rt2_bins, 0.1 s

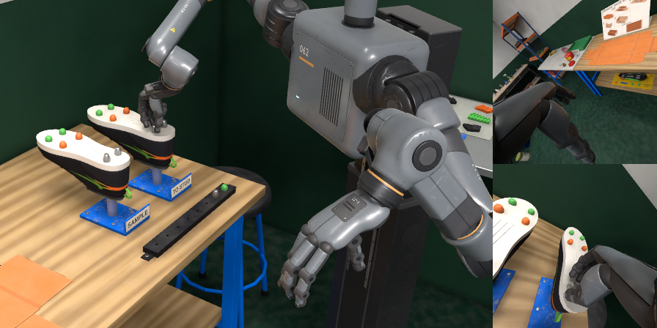R 353 -413 202, 0 0 -100, 20 -98 0, 22, tips 16 27 124, 25 66 125, 6 66 125, -13 40 67. L 413 472 382, 0 0 -100, -100 0 0, 96, tips 17 13 122, 29 -106 123, 6 -107 125, -18 -107 121. Base. Camera 879 1078 978, -42 -77 -49, -89 45 5

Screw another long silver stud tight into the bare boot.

0 128 128 127 128 128 170 213 128 132 128 128 124 128 128 124 128 128 128 128 128 128 128 128 128 128 0 128 128 128 128 128 128 128 128 128 128 128 128 128 128 128
